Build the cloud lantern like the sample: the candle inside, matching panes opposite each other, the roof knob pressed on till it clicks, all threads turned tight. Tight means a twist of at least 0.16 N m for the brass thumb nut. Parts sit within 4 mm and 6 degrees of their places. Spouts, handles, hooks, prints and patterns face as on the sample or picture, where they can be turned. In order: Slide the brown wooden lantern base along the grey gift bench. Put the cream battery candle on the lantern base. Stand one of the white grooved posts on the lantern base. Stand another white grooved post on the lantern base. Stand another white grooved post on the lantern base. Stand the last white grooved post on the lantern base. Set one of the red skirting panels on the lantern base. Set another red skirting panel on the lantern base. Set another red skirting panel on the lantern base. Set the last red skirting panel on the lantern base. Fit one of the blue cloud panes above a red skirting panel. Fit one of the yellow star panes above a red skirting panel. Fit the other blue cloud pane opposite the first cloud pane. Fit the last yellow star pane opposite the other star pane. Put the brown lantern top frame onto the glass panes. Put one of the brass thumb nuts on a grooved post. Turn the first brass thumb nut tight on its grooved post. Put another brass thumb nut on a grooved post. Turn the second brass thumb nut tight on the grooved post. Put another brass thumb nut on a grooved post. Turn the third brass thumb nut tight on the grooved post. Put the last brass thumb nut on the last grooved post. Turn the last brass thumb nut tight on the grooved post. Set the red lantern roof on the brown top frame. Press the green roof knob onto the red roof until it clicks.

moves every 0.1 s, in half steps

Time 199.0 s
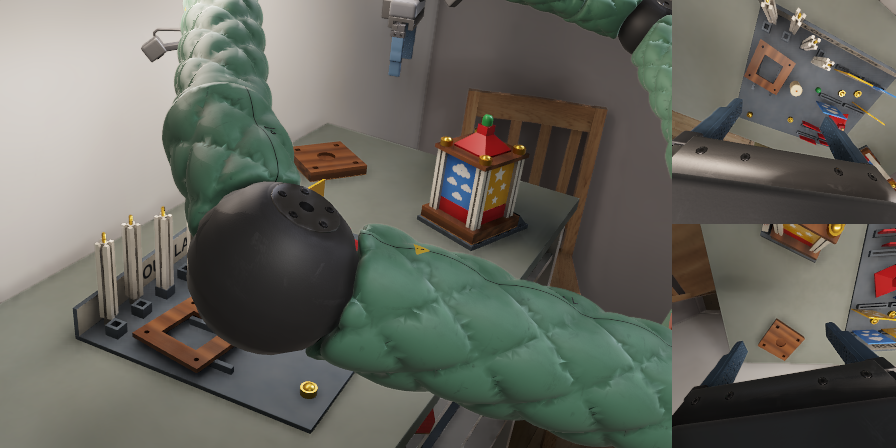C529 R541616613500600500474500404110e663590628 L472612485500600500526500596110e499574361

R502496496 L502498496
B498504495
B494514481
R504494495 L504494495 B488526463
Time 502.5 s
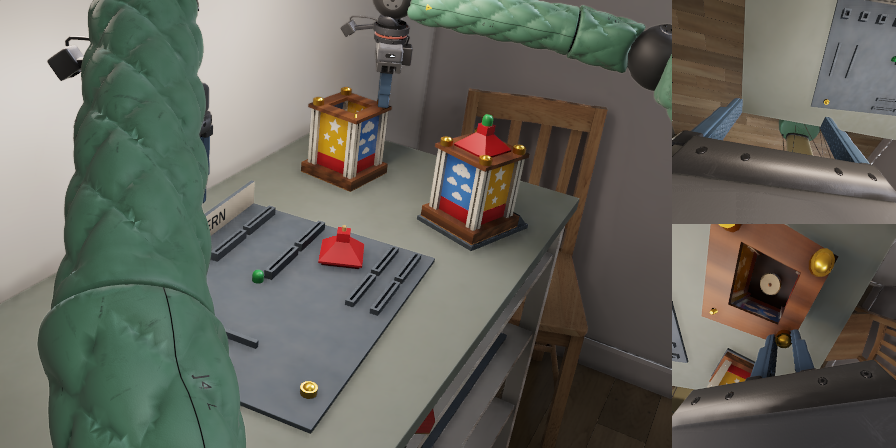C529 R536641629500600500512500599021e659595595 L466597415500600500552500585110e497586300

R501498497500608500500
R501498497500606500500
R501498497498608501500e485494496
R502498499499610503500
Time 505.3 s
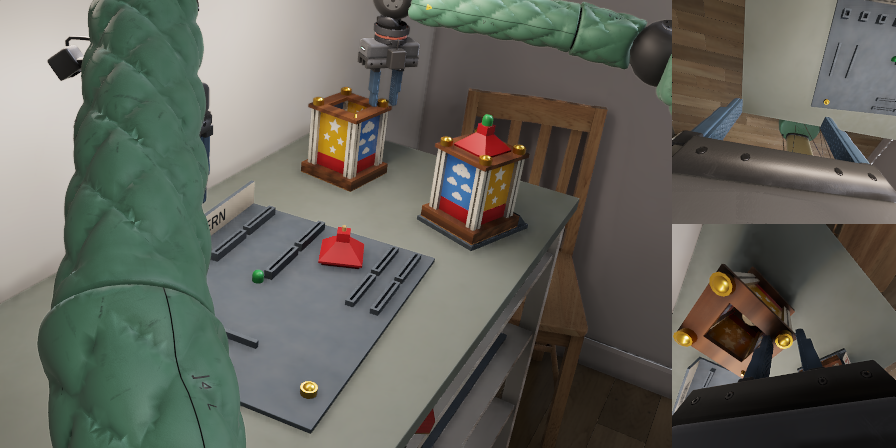C529 R536641628500600500589500546033e659594595 L466597415500600500552500585110e497585300

R501496497500392500500
R502496499500392500500
R502498499500392500500e480510499
R503498498500392500500
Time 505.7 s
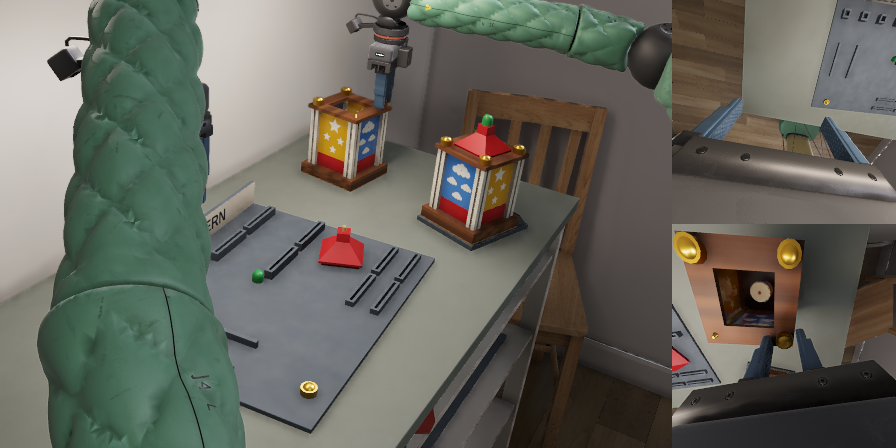C529 R536641629500600500527500596033e659595595 L466597415500600500552500585110e497586300

R502496496500392500500
R501496497500392500500e480508499
R500496500500390500500
R502496499500390500500
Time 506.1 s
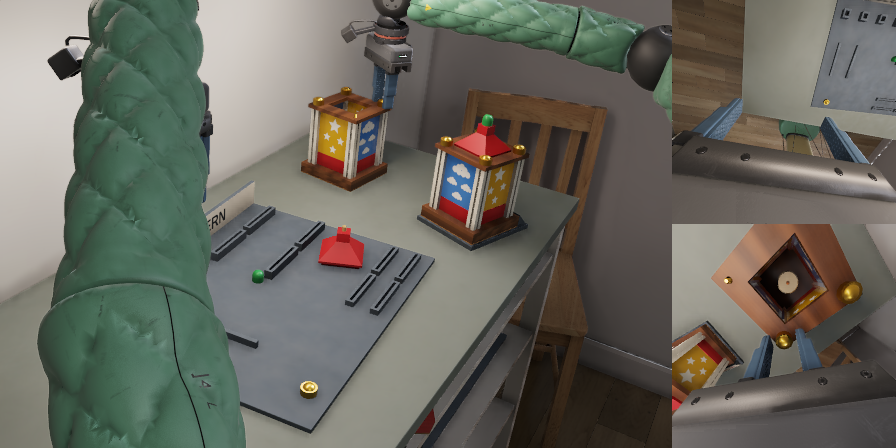C529 R536641628500600500447500585033e659596595 L466597415500600500552500585110e497585300

R503498498500392500500
R501496497500392500500e482506498
R501496497500394500500
R501494497500392500500
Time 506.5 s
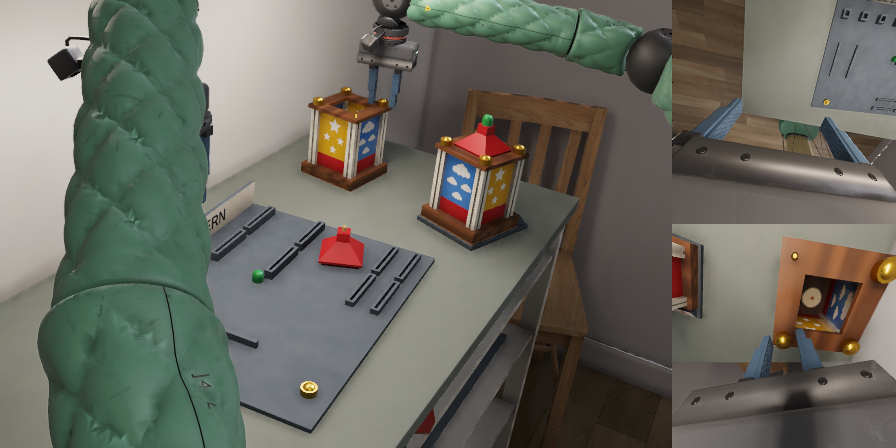C529 R536641628500600500402500519033e659597596 L466597415500600500552500585110e497585300

R503498498500392500500
R502496499500392500500e482506498
R502498499500392500500
R502496499500392500500
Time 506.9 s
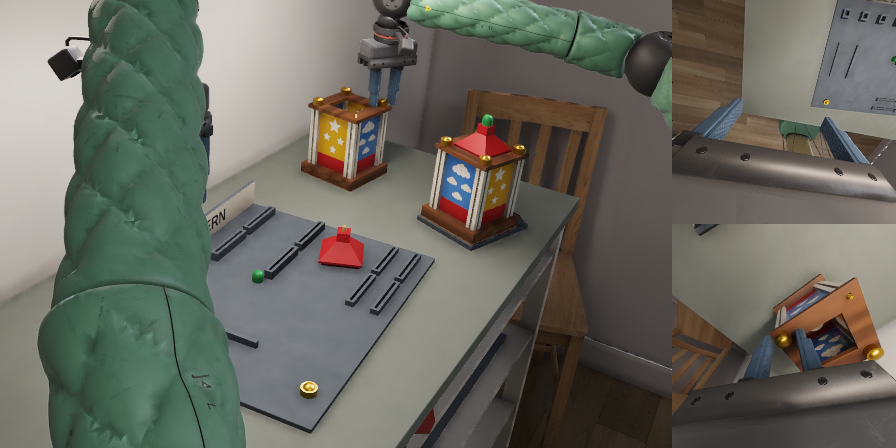C529 R536641628500600500419500441033e659599596 L466597415500600500552500585110e497585300

R502498499500400500500
R501496497500438500500e483502497
R502496496500478500500
hold
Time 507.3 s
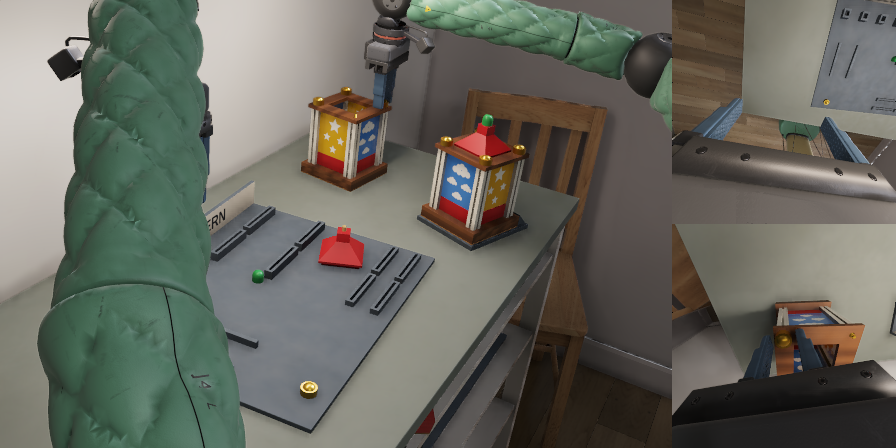C529 R536641628500600500456500410033e659599596 L466597415500600500552500585110e497585300

R502496499
R502498499500508500484
R502498499500546500500
R502496499500586500500
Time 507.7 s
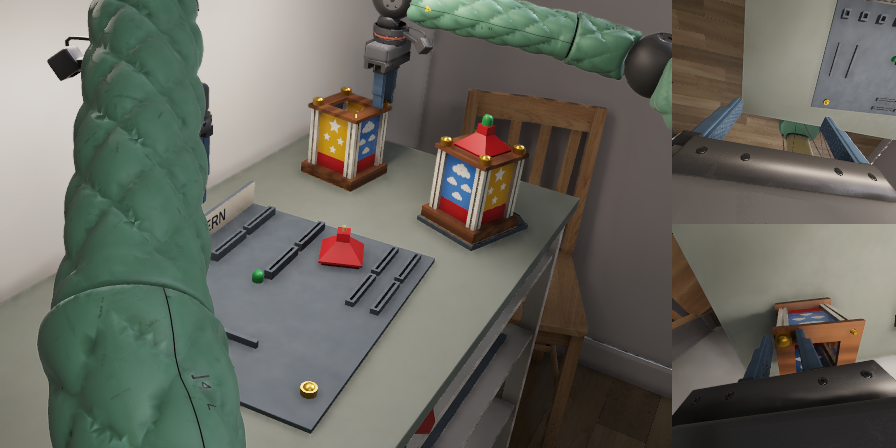C529 R536641628500600500443500418027e659599596 L466597415500600500552500585110e497585300

R502496499500604500500e483498497
R501498497500608500500
R501498497500610500500
R502498499500608500495e479496497
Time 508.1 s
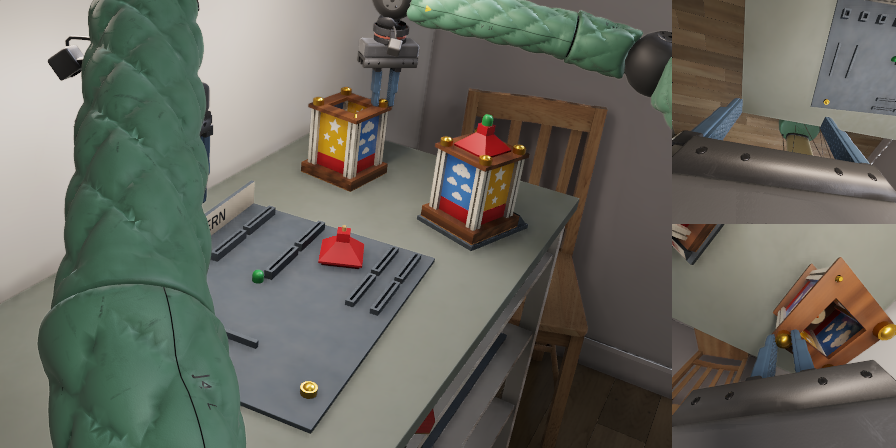C529 R536641629500600500401500484021e659599596 L466597415500600500552500585110e497585300

R502498499500610500500
R502498499500608500500
R502498499500608500500e485496496
R502498499500610500500
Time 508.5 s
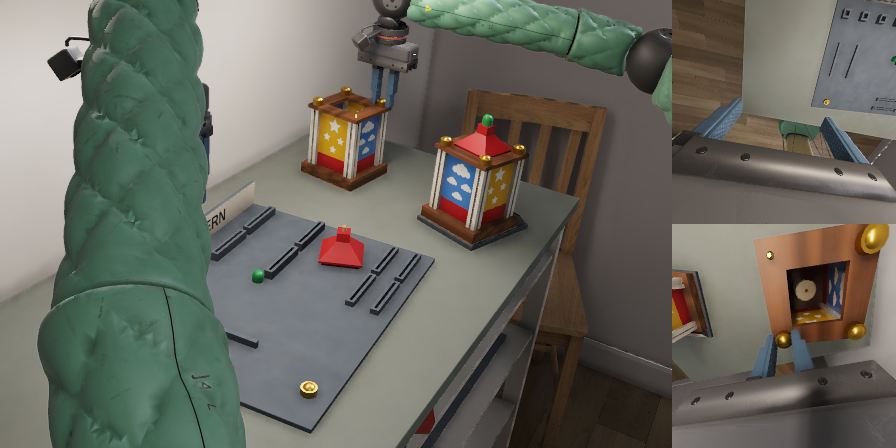C529 R536641629500600500422500562021e659597595 L466597415500600500552500585110e497586300

R502498499500608500500
R502498499500610500500
R502498499500610500500e485494496
R502498499500608500500
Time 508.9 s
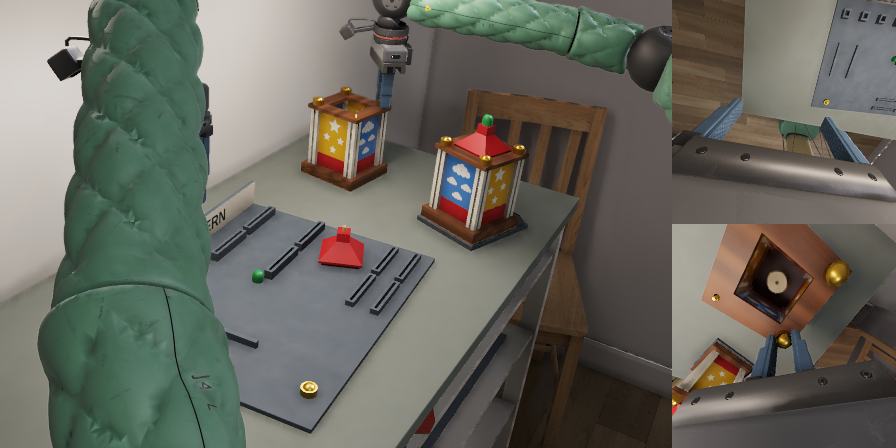C529 R536641629500600500492500600021e659595595 L466597415500600500552500585110e497585300

R502498499501608502500
R502498499501606502500
R502498499500610500500e482492495
R502498499500602500500
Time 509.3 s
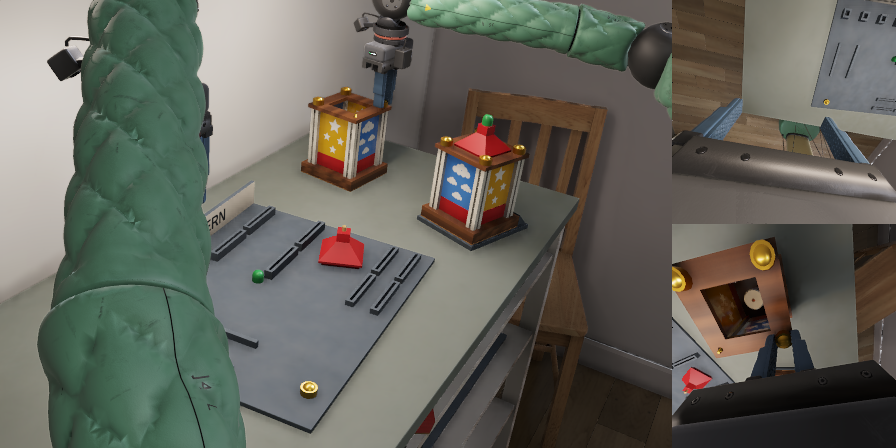C529 R536641629501600500567499574021e658594595 L466597415500600500552500585110e497585300

R502498499501578502500
R502498499501552502500
R502498499499540503500
R502498499501536502500
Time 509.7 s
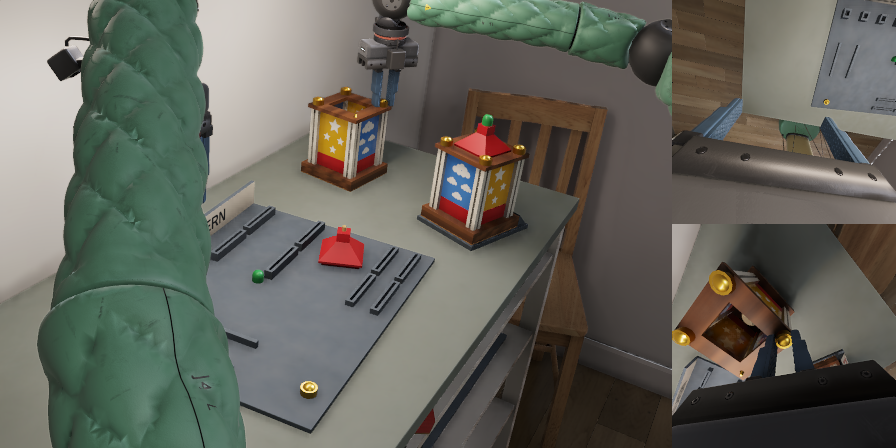C529 R536641629500600500594500535021e659593595 L466597415500600500552500585110e497585300

R502498499501534502500
R502498499499540503500
R502498499501566502500e483494497
R502498499500592500500
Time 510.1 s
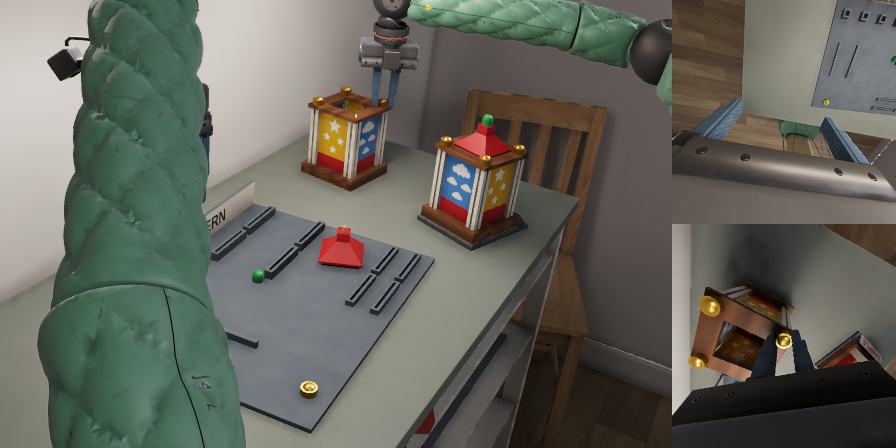C529 R536641629501600500600499499021e659592594 L466597415500600500552500585110e497585300

R501498497501606502500
R501498497501610502500e485494496
R502498499499606503500
R502498499501608502500
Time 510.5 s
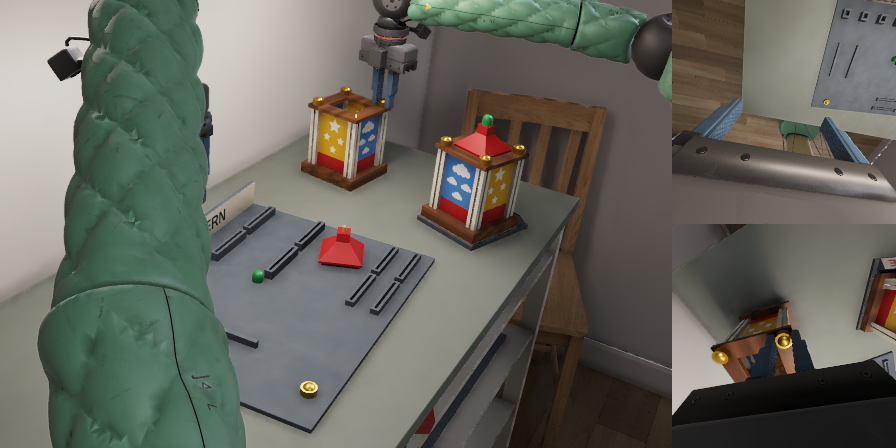C529 R536641628500600500569500427021e659590594 L466597415500600500552500585110e497585300

R502500499500608500500
R501500497501600502500e481492496
R501498497501562502500
R502498499500522500500
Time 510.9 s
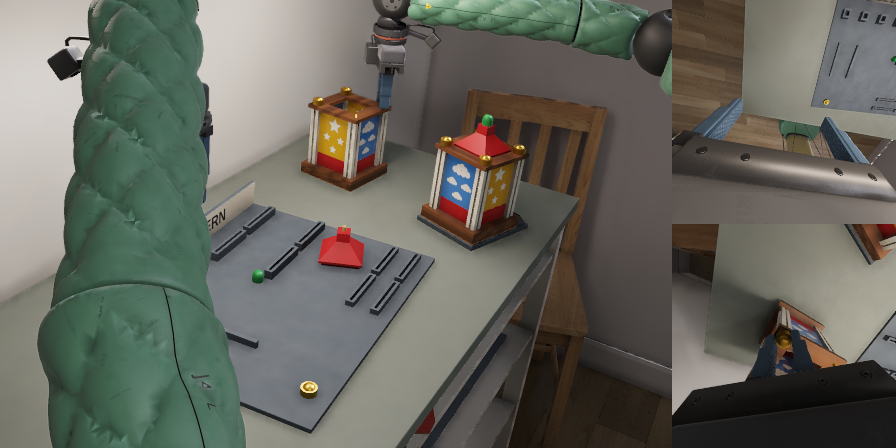C529 R536641628500600500508500400021e659588593 L466597415500600500552500585110e497585300

hold
hold
R502498499501454502512
R502498499501408502500
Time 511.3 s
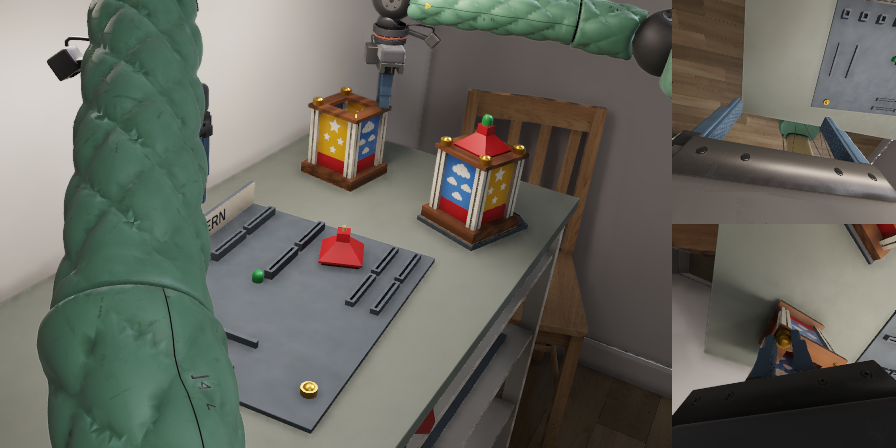C529 R536641628500600500519500402021e659589594 L466597415500600500552500585110e497585300

R502498499500392500500
R502498499500392500500e483512500
R502498499501390502500
R501496497501392502500
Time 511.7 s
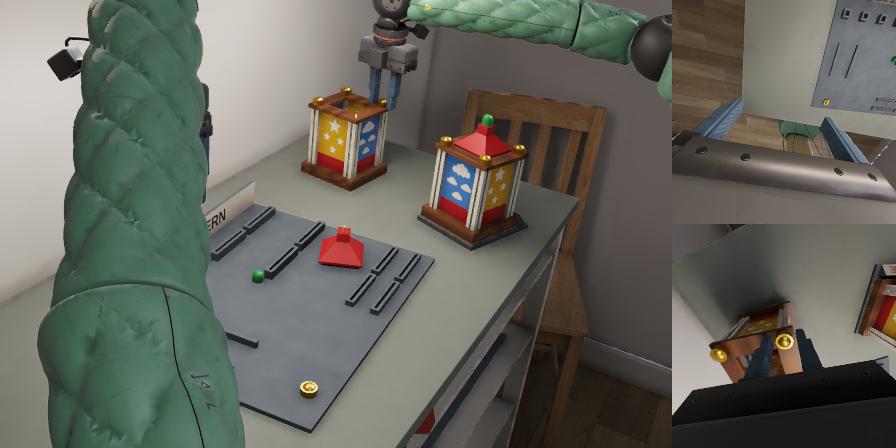C529 R536642629500600500585500447033e659591594 L466597415500600500552500585110e497586300

R502496496500390500500e478510500
R503496498500390500500
R502496499500392500500
R502498499500392500500e480510499
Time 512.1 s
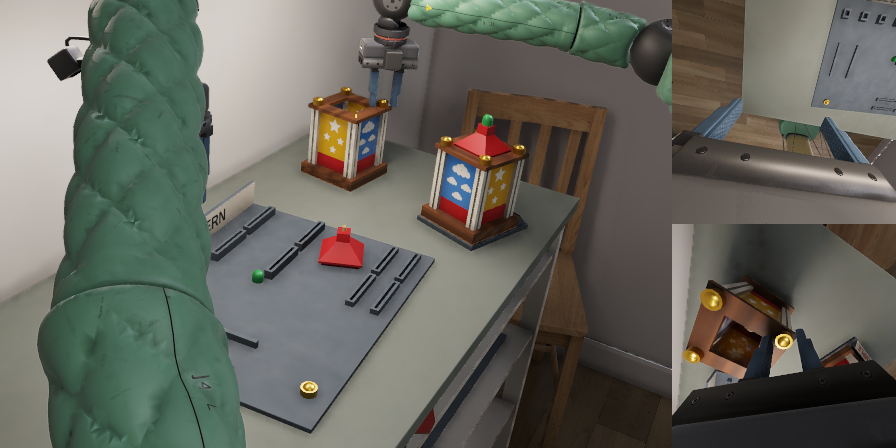C529 R536642629500600500596500527033e659593595 L466597415500600500552500585110e497585300

R501496497500392500500
R501494497500392500500
R502496499500392500500
R502498499500392500500e484508498
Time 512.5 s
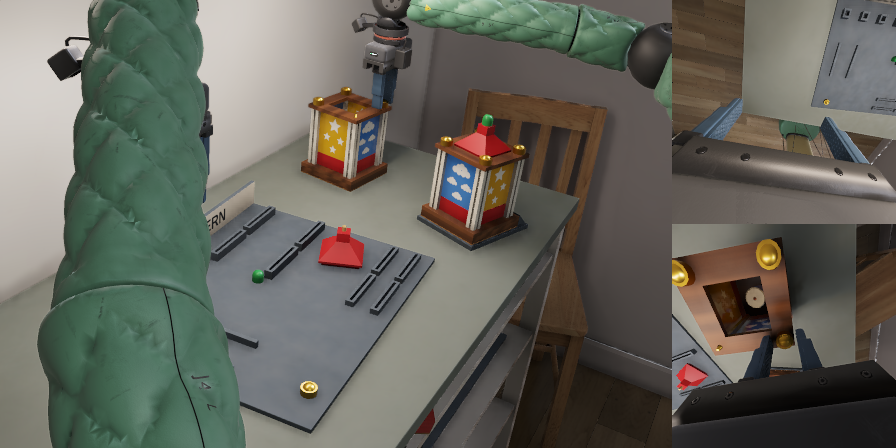C529 R536641629500600500546500589033e659595595 L466597415500600500552500585110e497586300

R503498498500392500500
R501494497500394500500
R501496497500392500500
R501496497500390500500e484510498
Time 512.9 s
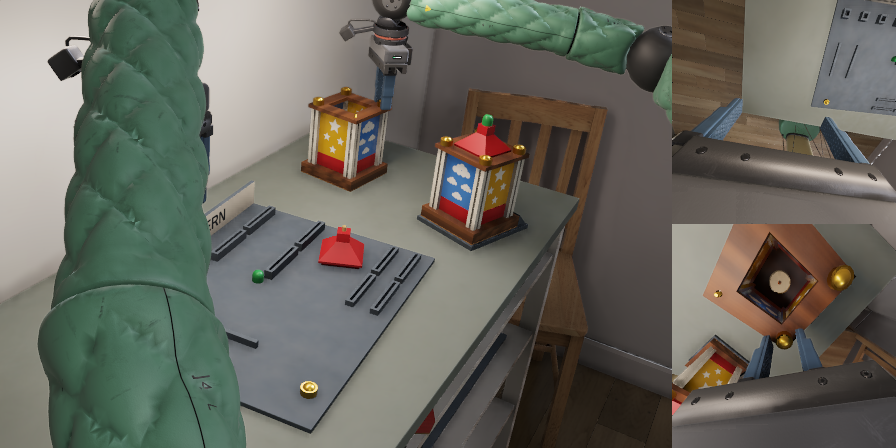C529 R536641628500600500466500594033e659597595 L466597415500600500552500585110e497586300

R503498498500392500500
R502496499500392500500e480508499
R502496499500390500500
R501496497500390500500
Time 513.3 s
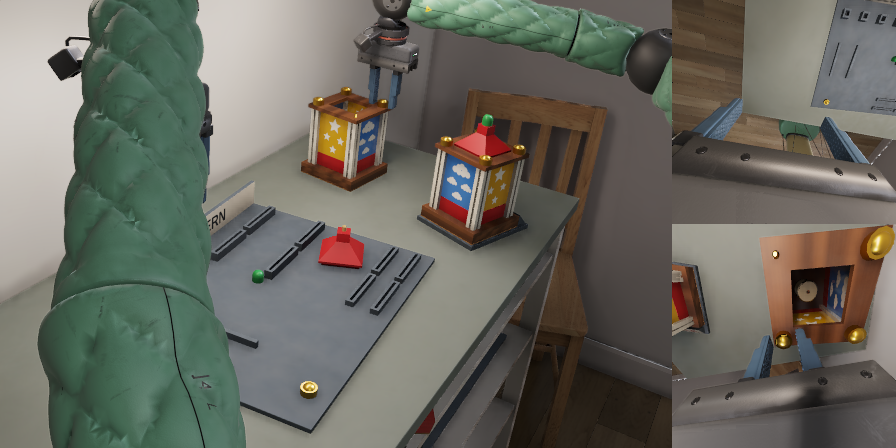C529 R536641629500600500408500539033e659598596 L466597415500600500552500585110e497585300

R501498497500392500500e482504498
R502496499500390500500
R503494498500390500500
R503496498500390500500
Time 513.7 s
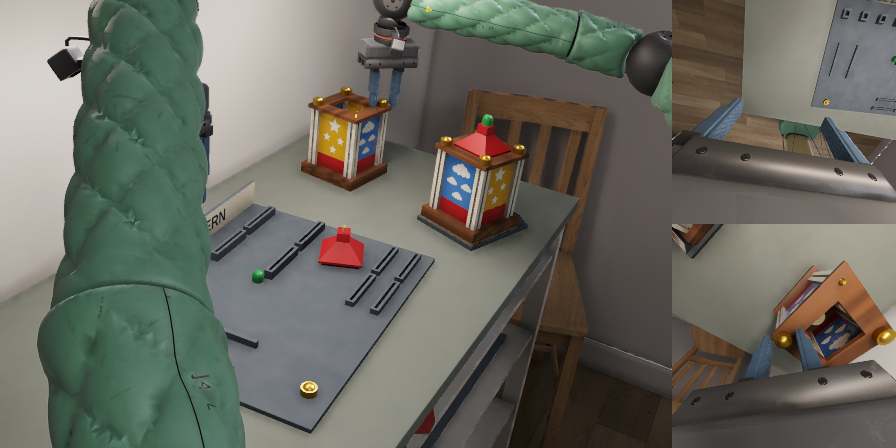C529 R536641628500600500409500459033e659599596 L466597415500600500552500585110e497585300

R502498499500392500500
R502498499500400500500e482504498
R501496497500438500500
R501494497500478500500
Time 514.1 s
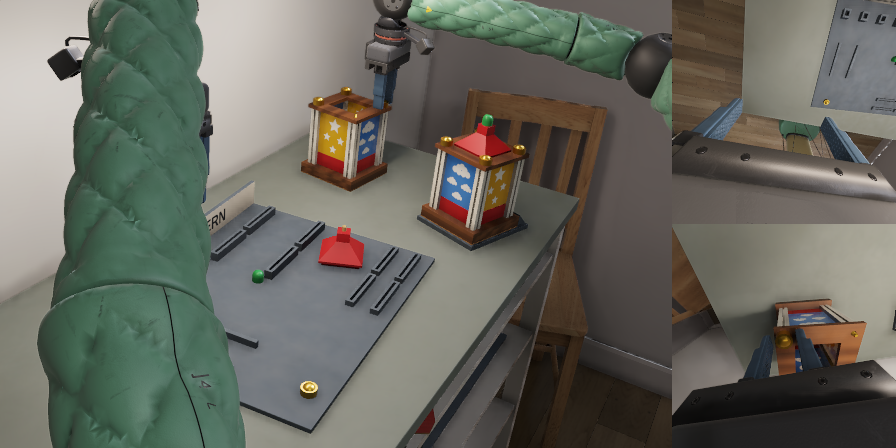C529 R536641629500600500454500411033e659599596 L466597415500600500552500585110e497585300

hold
hold
R502496499500542500484
R502496499500582500500
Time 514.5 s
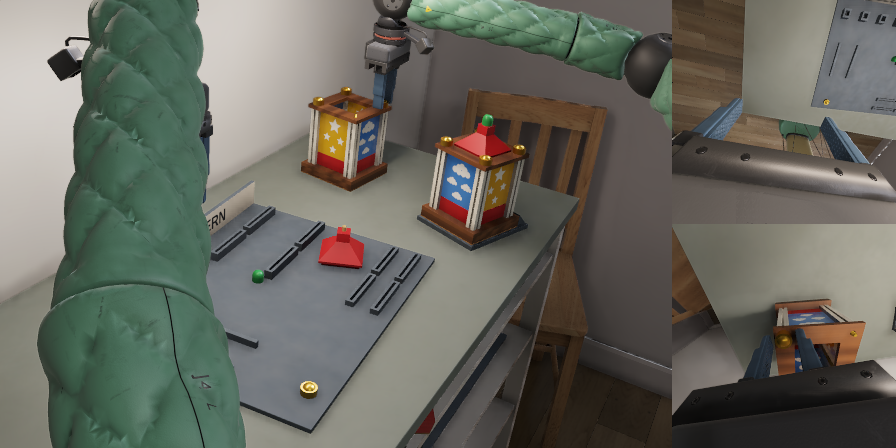C529 R536641629500600500445500416033e659600596 L466597415500600500552500585110e497585300

R501498497500596500500
R501498497500598500500e479498497
R501500497500600500500
R502500499500598500494
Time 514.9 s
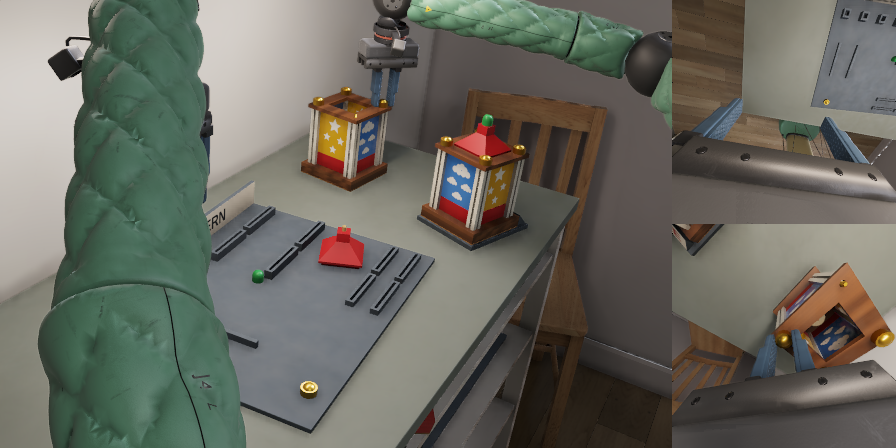C529 R536641629500600500403500475022e659599596 L466597415500600500552500585110e497585300

R502500499500596500500e483496497
R502500499500592500500
R501500497500580500500
R501500497500564500500
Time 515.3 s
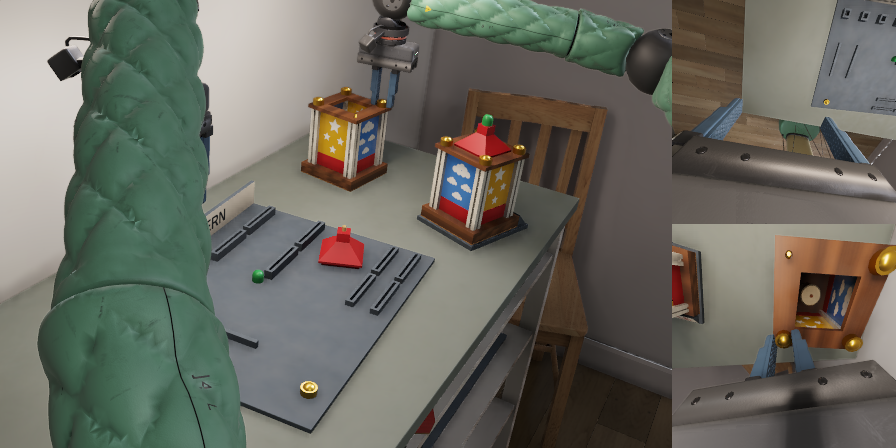C529 R536641629500600500409500542022e659598596 L466597415500600500552500585110e497585300

R502500499500554500500
R502500499500554500500
R502500499500554500500e485494496
R502500499500550500500
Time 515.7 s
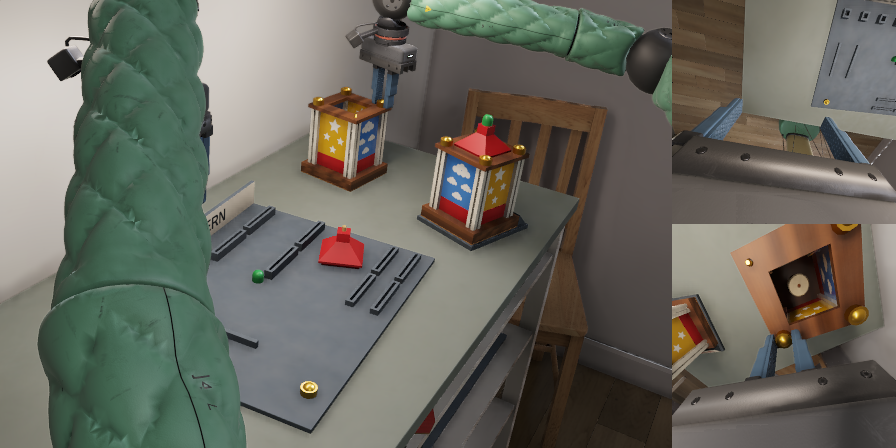C529 R536641629500600500434500575022e659597595 L466597415500600500552500585110e497585300

R502500499500538500500
R502500499500524500500
R502500499500518500500
R501500497500518500500
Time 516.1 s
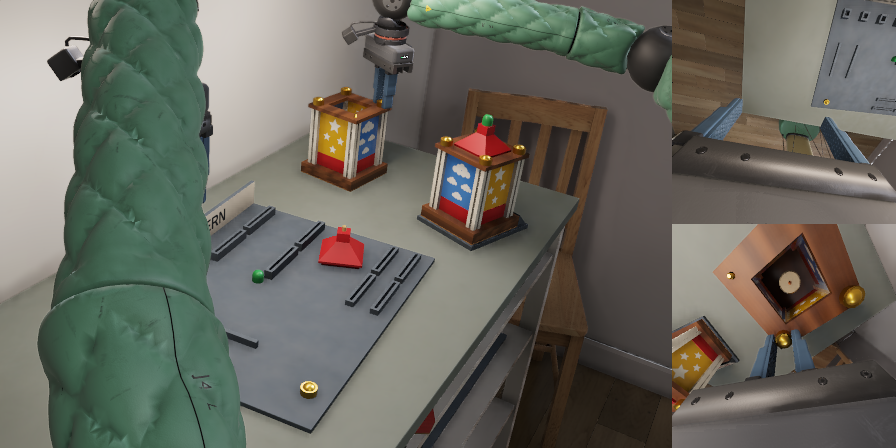C529 R536641629500600500452500588022e659596595 L466597415500600500552500585110e497585300

R501500497500518500500
R502496499500500500500
hold
hold
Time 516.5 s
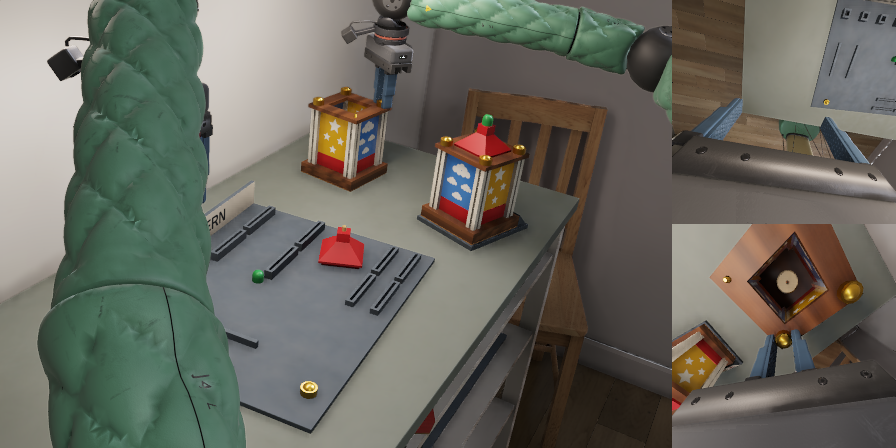C529 R536641629500600500456500590022e659596595 L466597415500600500552500585110e497585300

hold
hold
R501498497500514500490
R501500497500528500500
R502502499500534500500
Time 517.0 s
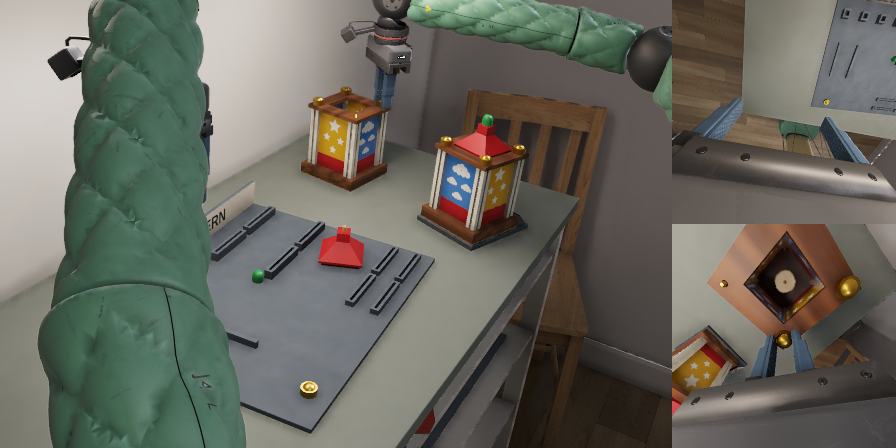C529 R536641629500600500465500594022e659596595 L466597415500600500552500585110e497585300

R502504499500534500500
R502504499500522500500
hold
hold
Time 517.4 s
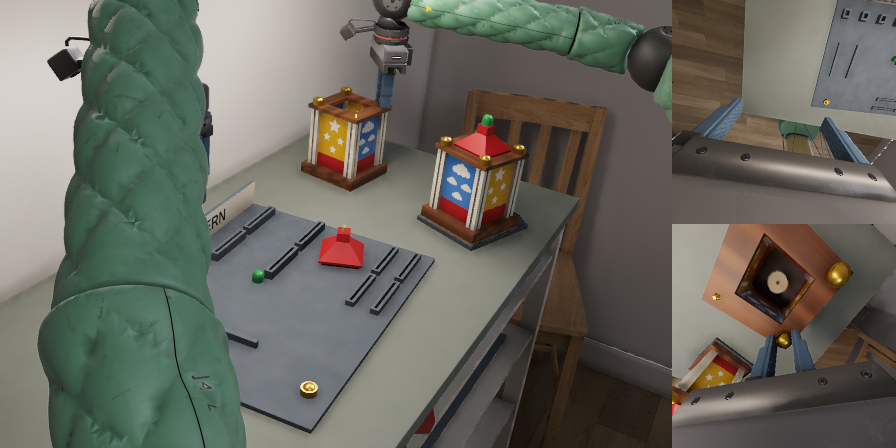C529 R536641629500600501480499598022e659596595 L466597415500600500552500585110e497585300

hold
hold
R502504499500528500500
R502504499500552500500
R502504499500540500500
